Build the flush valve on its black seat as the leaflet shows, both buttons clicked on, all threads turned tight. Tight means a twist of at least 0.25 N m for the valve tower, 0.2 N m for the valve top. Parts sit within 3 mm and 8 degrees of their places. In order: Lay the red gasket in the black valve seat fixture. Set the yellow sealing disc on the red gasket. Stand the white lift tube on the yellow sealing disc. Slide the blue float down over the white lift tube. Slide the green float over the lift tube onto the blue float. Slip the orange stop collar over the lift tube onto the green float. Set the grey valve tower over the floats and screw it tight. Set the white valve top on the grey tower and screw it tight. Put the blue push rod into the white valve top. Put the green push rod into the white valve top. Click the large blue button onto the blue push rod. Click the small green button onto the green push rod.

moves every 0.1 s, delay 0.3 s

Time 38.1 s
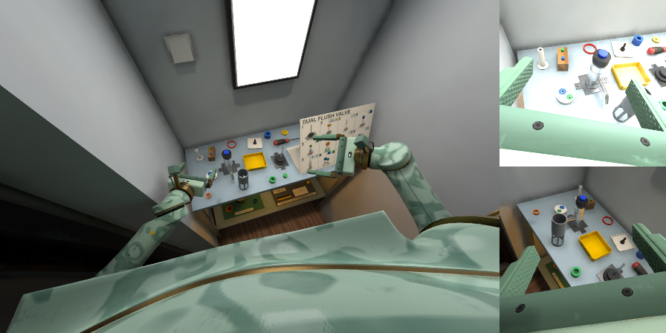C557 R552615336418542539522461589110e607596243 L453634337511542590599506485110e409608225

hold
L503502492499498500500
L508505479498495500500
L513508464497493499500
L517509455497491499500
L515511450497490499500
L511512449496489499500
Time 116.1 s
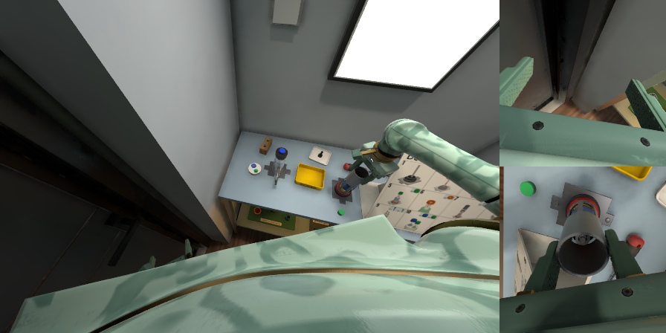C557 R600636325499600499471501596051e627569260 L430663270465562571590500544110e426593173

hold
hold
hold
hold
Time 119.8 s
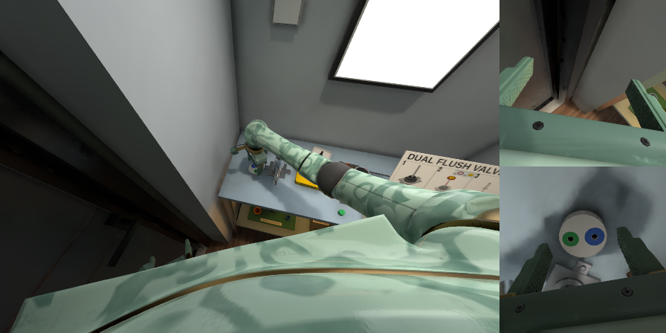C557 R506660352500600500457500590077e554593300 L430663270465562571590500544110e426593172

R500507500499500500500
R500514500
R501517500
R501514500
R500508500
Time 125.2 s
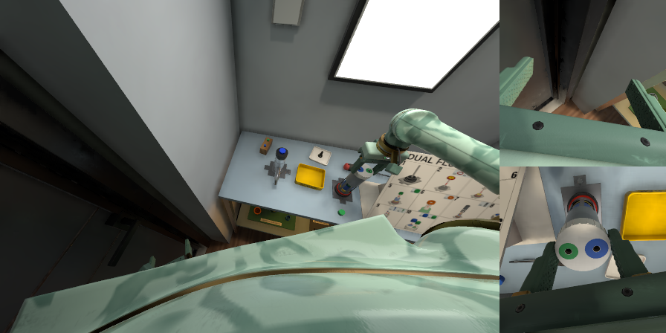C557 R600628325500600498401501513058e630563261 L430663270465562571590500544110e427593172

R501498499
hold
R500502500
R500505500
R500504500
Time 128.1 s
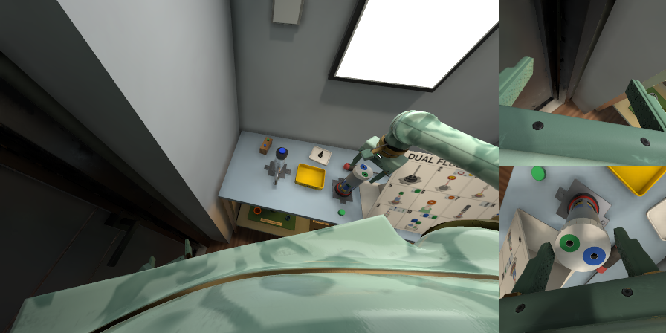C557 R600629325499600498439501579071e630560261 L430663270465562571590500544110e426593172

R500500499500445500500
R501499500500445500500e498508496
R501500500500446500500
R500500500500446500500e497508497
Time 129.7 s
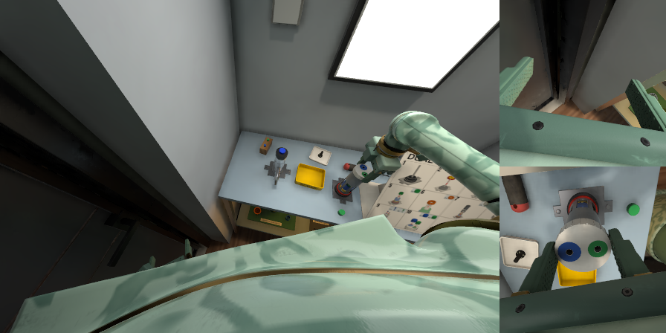C557 R601630325500600499488499401058e627570258 L430663270465562571590500544110e426593172

R500500500500523500500
R500500500500543500500e502495502
R500500500500554500500
R500500500500556500500e502494502
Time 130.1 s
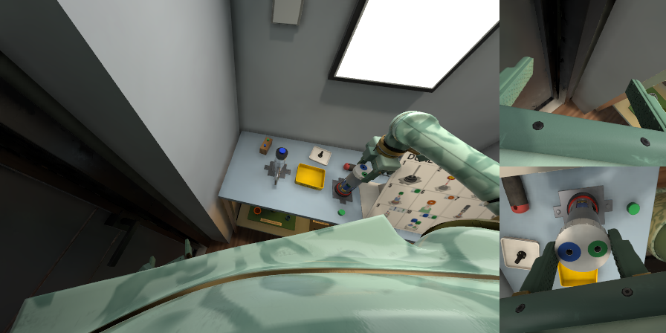C557 R601630325500600499476499403058e627569259 L430663270465562571590500544110e426593172

R500500500500556500500
R500500500500556500500e502495503
R500500500499557500500
R500500500499557500500e502494503
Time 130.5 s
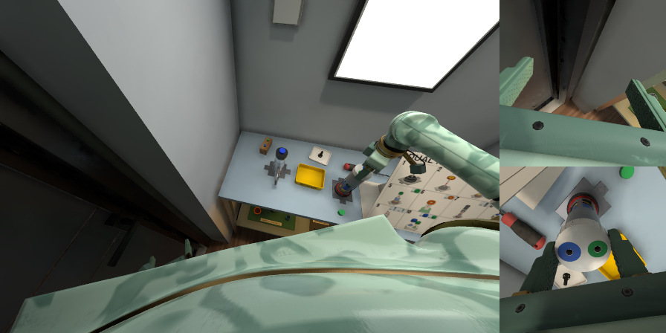C557 R601630325500600499414499448058e628567259 L430663270465562571590500544110e426593172

R500500500500556500500
R500500500500556500500e502494501
R500500501500556500500
R500500501500557500500e501496502
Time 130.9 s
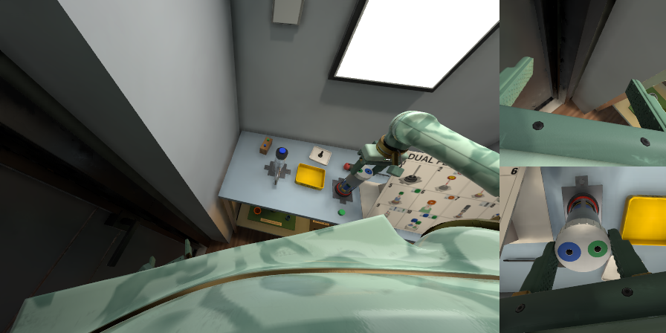C557 R600630325500600498401500517058e629564260 L430663270465562571590500544110e426593172

R500500501500557500500
R500500501500553500500
R500500500500536500500
R500500500500518500513e500500500
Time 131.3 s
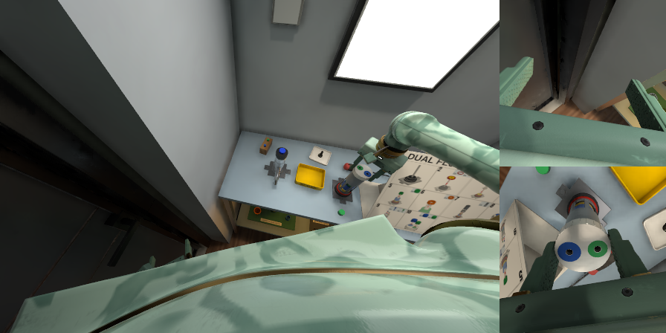C557 R600630325499600499453501588058e630561261 L430663270465562571590500544110e426593172

R500500500500507500500
hold
hold
hold
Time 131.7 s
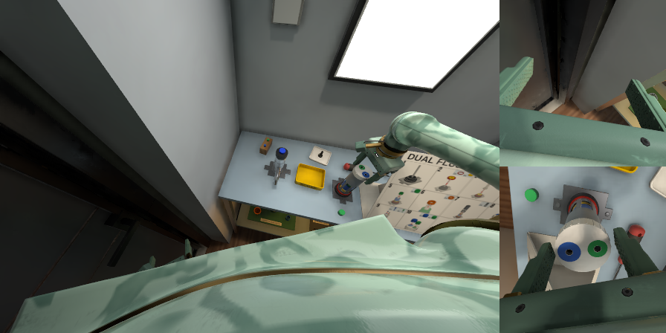C557 R600630325499600499486501599071e630560261 L430663270465562571590500544110e426593172

hold
R500500500500477500500
R500500500500454500500e498506499
R500499500500443500500
R500499500500443500500e497509498
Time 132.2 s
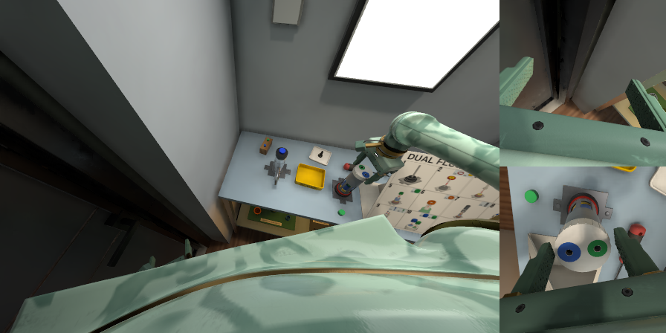C557 R600630325499600499484501599071e630560261 L430663270465562571590500544110e426593172

R500500499500443500500
R500500499500443500500
R501500500500443500500e498506499
R501500500500443500500
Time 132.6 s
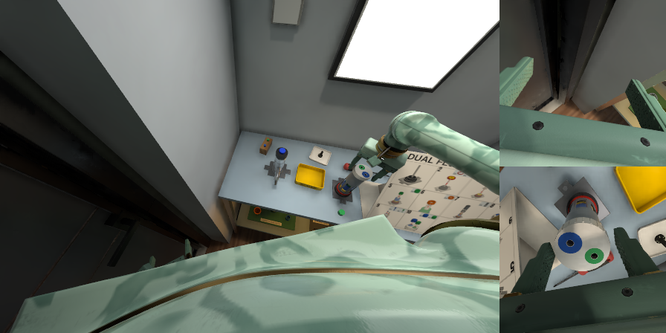C557 R600630325499600498413500549071e629563260 L430663270465562571590500544110e426593172

R500500500500442500500e497509497
R500499500500442500500
R500499500500443500500e497508497
R500500500501443500500
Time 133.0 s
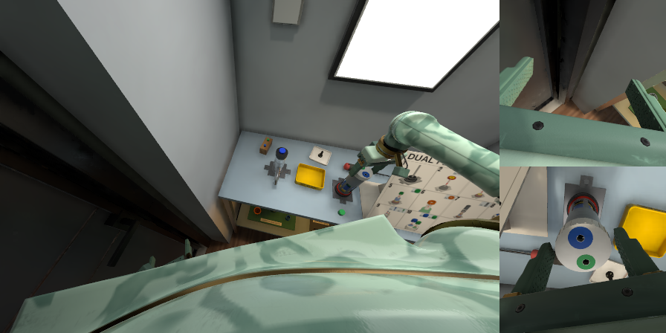C557 R600630325500600498405499469071e628566260 L430663270465562571590500544110e426593172

R500500500501443500500
R500500500500446500500e497507498
R500500500500465500500
hold
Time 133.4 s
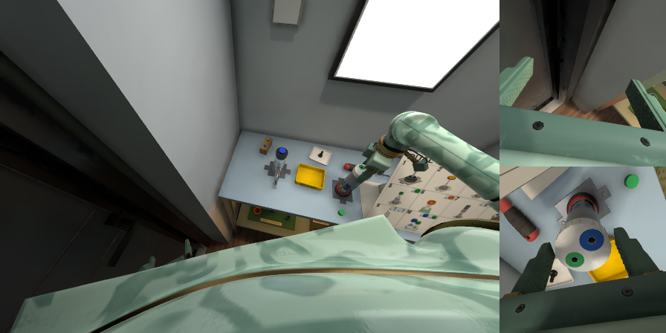C557 R601630325500600499458499409071e627568259 L430663270465562571590500544110e426593172

hold
R500499500500500500478
hold
hold
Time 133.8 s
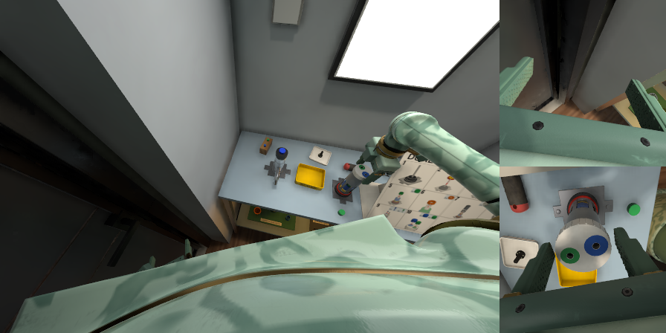C557 R601630325500600499488499401071e627570258 L430663270465562571590500544110e426593172

hold
R500500500500504499500
R500500500500523499500
R500500500500543500500e502495502
R500500500500554500500
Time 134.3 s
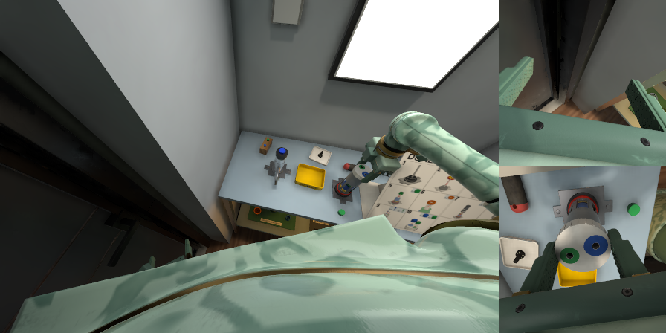C557 R601630325500600499488499401058e627570258 L430663270465562571590500544110e426593172

R500500500500556500500e502495502
R500500500500556500500
R500500500500556500500e502495502
R499500500500557500500
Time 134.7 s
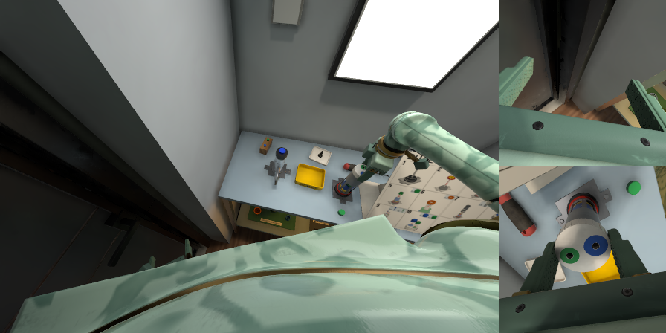C557 R601630325500600499433500425058e628567259 L430663270465562571590500544110e426593172

R499500500500557500500e502494503
R500500500500556500500
R500500500500556500500e501495502
R500500501499556500500
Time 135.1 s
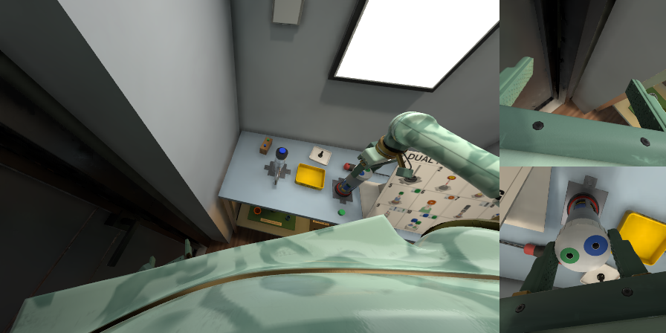C557 R600630325500600499400500497058e629565260 L430663270465562571590500544110e426593172

R500500501500556500500e501496502
R500500501500556500500
R500500501500553500500
R500500500500537500500e501497501
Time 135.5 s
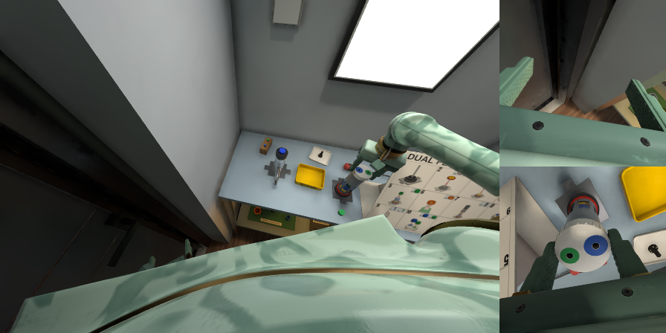C557 R600631325499600498428501570058e630563261 L430663270465562571590500544110e427593172

R500500500500519500513
R500500500500507500500
hold
hold
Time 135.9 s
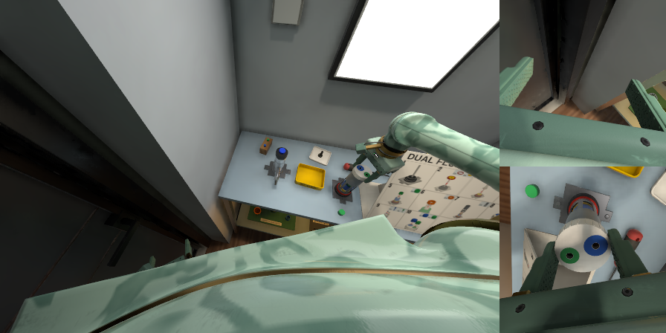C557 R600630325499600499483501599058e630561261 L430663270465562571590500544110e426593172

R500499500500496500500
R500500500500477500500
R500500500500456500500e498505499
R500500500500445500500
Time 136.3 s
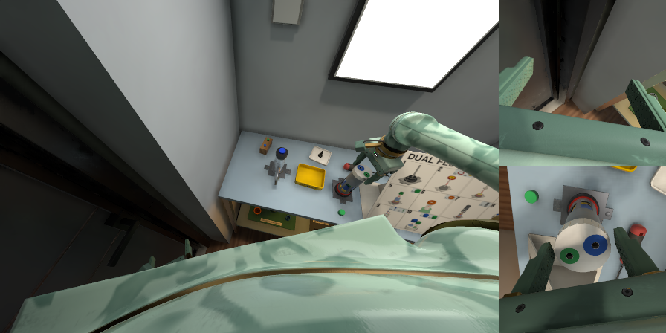C557 R600630325499600499486501599071e630561261 L430663270465562571590500544110e426593172

R500499500500443500500e498507498
R500500499500442500500
R500500499500442500500e498508497
R500500500500443500500
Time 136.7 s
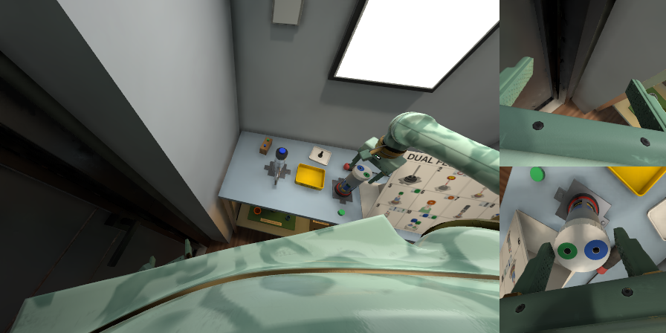C557 R600631325499600498432501573071e629563261 L430663270465562571590500544110e426593172

R500500500500443500500e497507498
R500499500500443500500
R501499500500443500500e497507497
R501500500500443500500
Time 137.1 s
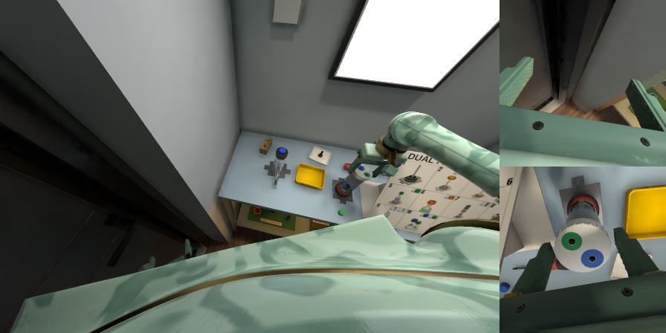C557 R600630325500600498400500510071e629565260 L430663270465562571590500544110e426593172

R500500500500443500500e497508497
R500500500500442500500
R500500500500446500500
R500500500500465500500e498505498
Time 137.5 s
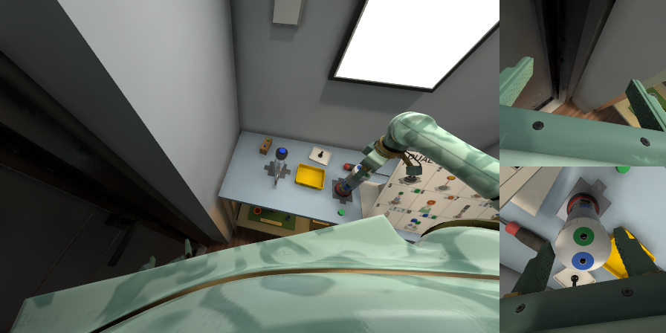C557 R601631325500600498425499434071e628568259 L430663270465562571590500544110e426593172

hold
hold
hold
R500499500500500500478
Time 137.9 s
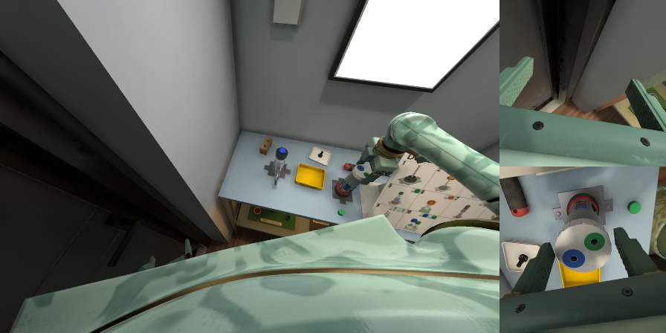C557 R601631325501600499487499401071e627570259 L430663270465562571590500544110e426593172

hold
hold
hold
R500500500500512500500
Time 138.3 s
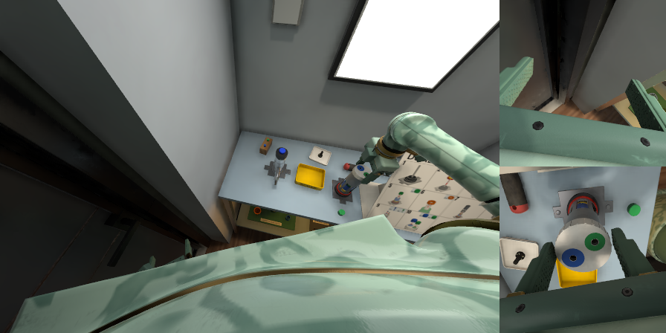C557 R600631325501600499488499401058e627570259 L430663270465562571590500544110e426593172

R500500500500534500500
R500500500500550500500e502496501
R500500500500555500500
R500500500500556500500e502495502
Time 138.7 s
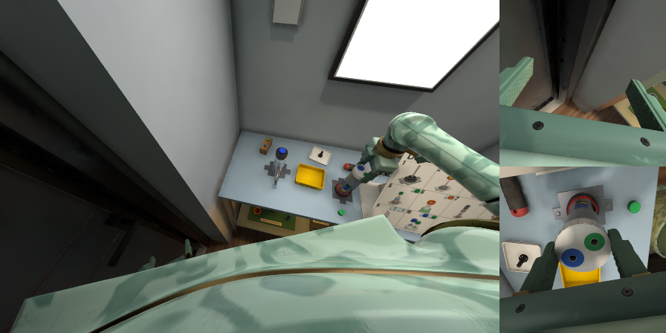C557 R601631325501600499476499403058e627570259 L430663270465562571590500544110e426593172

R500500500500557500500
R500500500500557500500e502495502
R499500500500556500500
R499500500500556500500e502495502
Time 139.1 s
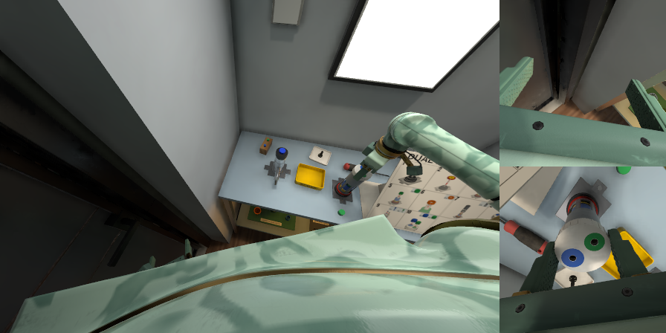C557 R600631325500600498409499458058e628567260 L430663270465562571590500544110e426593172

R499500500500556500500
R499500500500556500500e501495502
R500500500499556500500
R500500500499557500500e501496502
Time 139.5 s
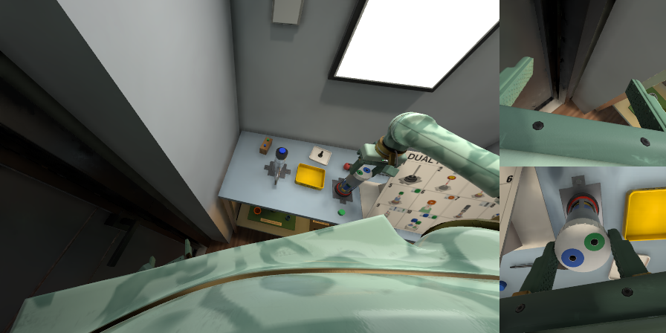C557 R600631325499600499407500536058e629564260 L430663270465562571590500544110e426593172

R500500500500557500500
R500500500500546500500
R500500500499527500500
R500500500499511500513
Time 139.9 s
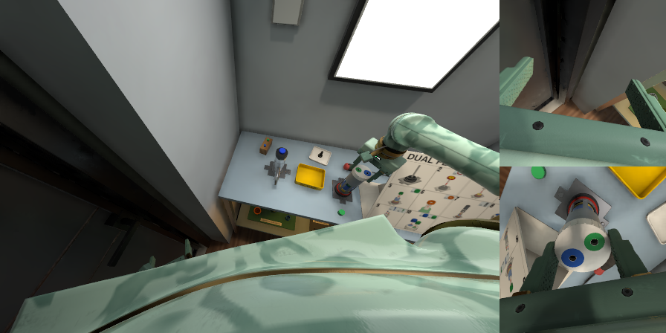C557 R600631325499600499462500592058e630562261 L430663270465562571590500544110e426593172

R500500500500503500500
hold
hold
R499499500499488500500e498505500
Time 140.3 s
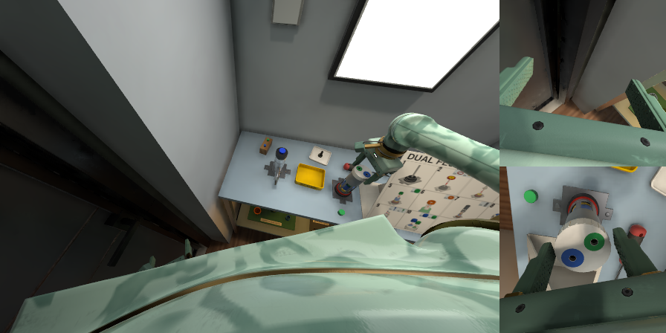C557 R600631325499600499486501599071e630561261 L430663270465562571590500544110e426593172

R500499500500466500500
R500500500500449500500
R500500499500443500500e498507498
R500500499500443500500
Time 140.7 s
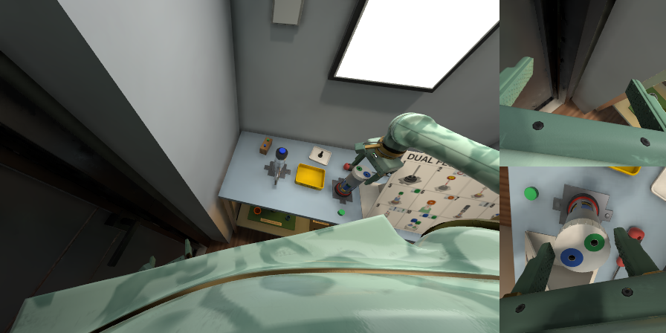C557 R600631325499600499474501597071e630562261 L430663270465562571590500544110e426593172

R500500499500443500500e498507498
R501499500500443500500
R500500500500443500500e497508498
R500500500500443500500
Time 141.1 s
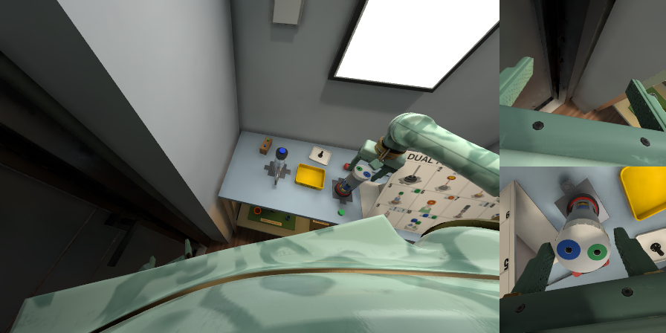C557 R600631325499600498413500549071e629564260 L430663270465562571590500544110e426593172

R500500500500443500500
R501499500500442500500e498506497
R500500500500442500500
R500500500500443500500e497508497
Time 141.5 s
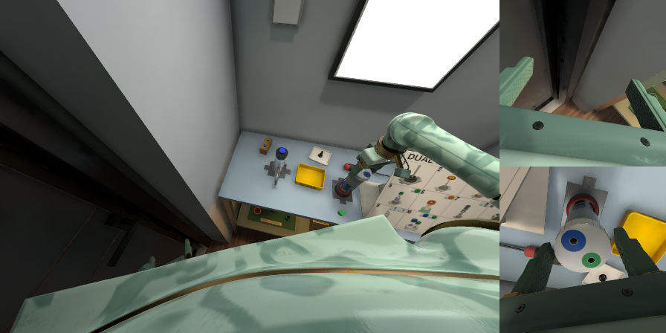C557 R600631325500600498405499469071e628566260 L430663270465562571590500544110e426593172

R500500500501443500500
R500500500501455500500
R500499500500477500500
hold
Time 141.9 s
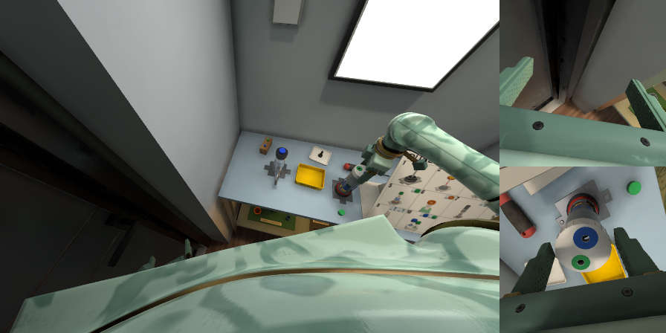C557 R600631325500600499467499405071e627570259 L430663270465562571590500544110e426593172

hold
R500500500500500500478
hold
hold
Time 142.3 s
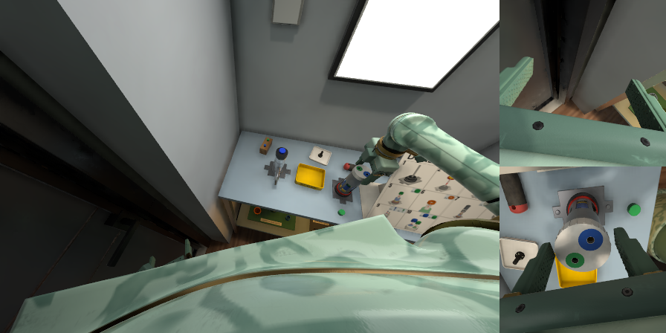C557 R600631325500600499487499401071e627570258 L430663270465562571590500544110e426593172

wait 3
R500500500500523500500e499501500
R500500500500546500500
R500500500500556500500e502495502
R500500500500557500500
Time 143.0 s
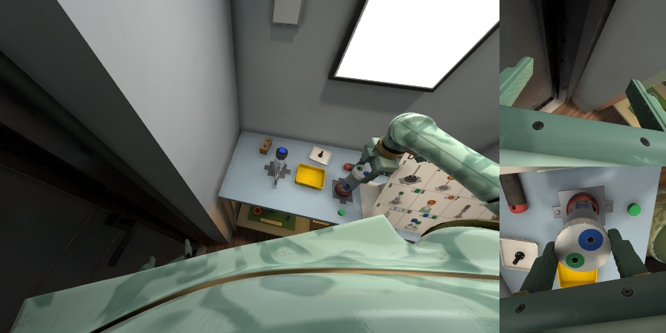C557 R600631325500600499485499401058e627570259 L430663270465562571590500544110e426593172

R500500500500557500500e502495502
R500500500500557500500
R500500500500557500500e501496503
R499500500499557500500
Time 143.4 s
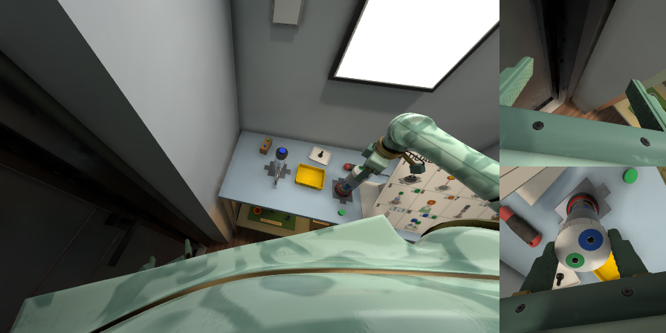C557 R600631325500600499419499442058e628567259 L430663270465562571590500544110e426593172

R499500500499557500500e502495503
R499500500500557500500
R499500500500557500500e501496501
R499500500499556500500
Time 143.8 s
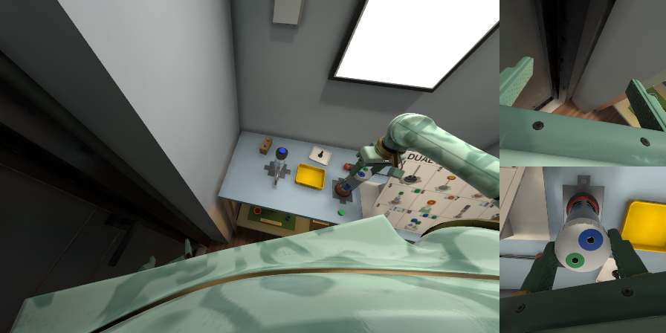C557 R600631325500600498402500519058e629565260 L430663270465562571590500544110e426593172

R499500500499547500500
R499500500500537500500e501498501
R499500500500532500500
R500500501500529500500
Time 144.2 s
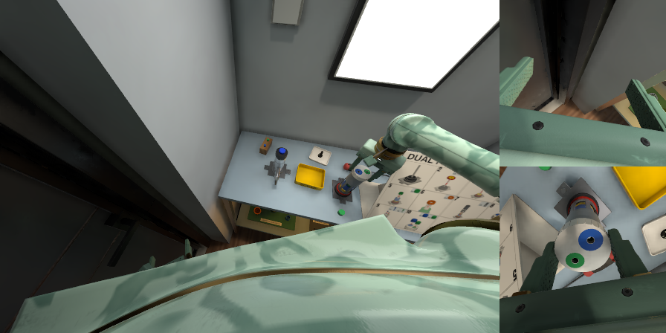C557 R600632325499600499444501583058e629563261 L430663270465562571590500544110e426593172

R500500501500521500500
hold
hold
hold
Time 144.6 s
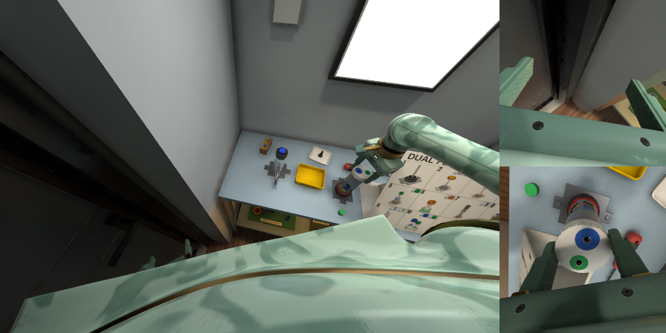C557 R600631325499600499481501598058e630562261 L430663270465562571590500544110e426593172

R498500500500502501514
hold
hold
hold
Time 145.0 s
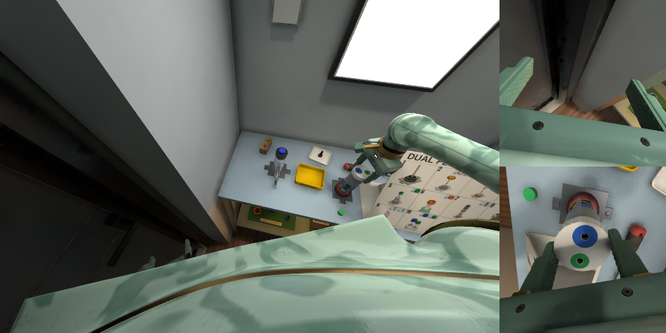C557 R600631325499600499485501599069e630561261 L430663270465562571590500544110e426593172

R500500499500488500500
R500500499500466500500e498505499
R500500499500450500500
R500499500500444500500e497507499
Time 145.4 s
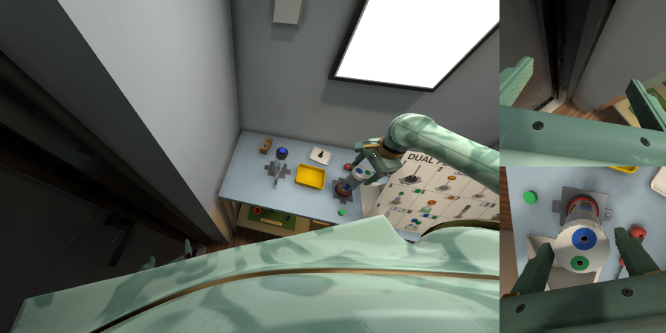C557 R600631325498600499480501598072e630562261 L430663270465562571590500544110e426593172

R501499500500443500500
R500499500500443500500e498506499
R500500500500443500500
R500500500501443500500e497508498
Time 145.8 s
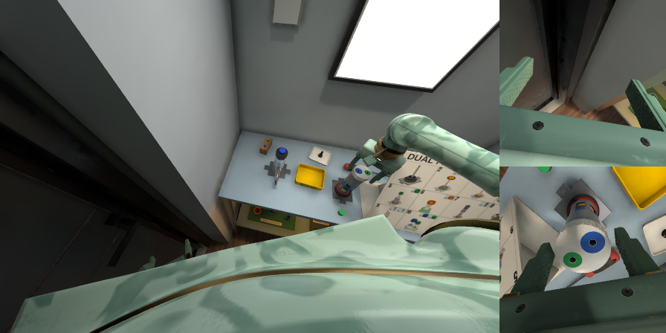C557 R600632325499600498418500557072e629564261 L430663270465562571590500544110e426593172

R501500500501443500500
R500500499500442500500e497507498
R500499500500442499500
R500500501500443500500e498506497
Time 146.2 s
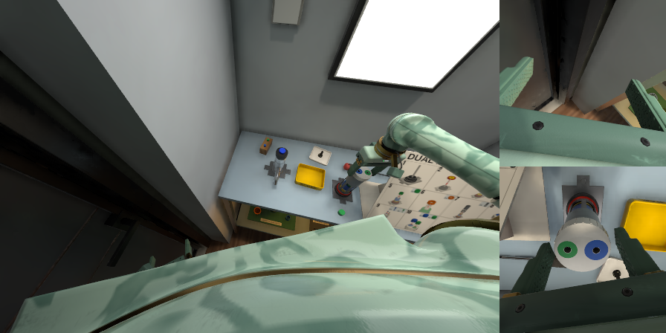C557 R600632325500600499402499479072e628567259 L430663270465562571590500544110e426593172

R501500500500443500500
R500500500500443500500e497507497
R500500500500455500500
R500500500500477500500
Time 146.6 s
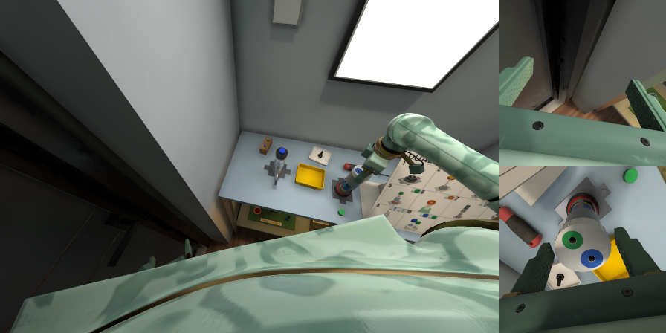C557 R600632325500600499440499420072e627569259 L430663270465562571590500544110e426593172

hold
hold
R500486500
R498474501500499499500
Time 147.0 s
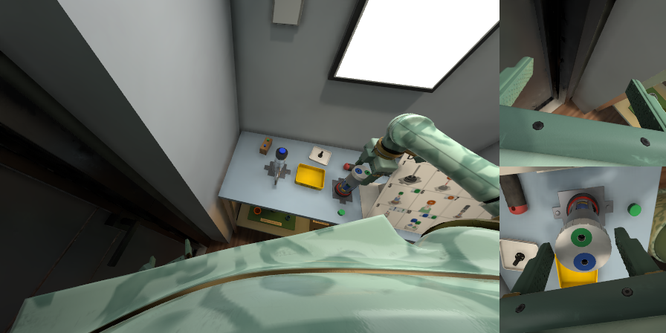C557 R601632325500600499487499401072e627570259 L430663270465562571590500544110e426593172

R492472506500496497500
R485479513500493495460e499491523
R477489521500490492460e486512532
R470498527500487490460e474527539
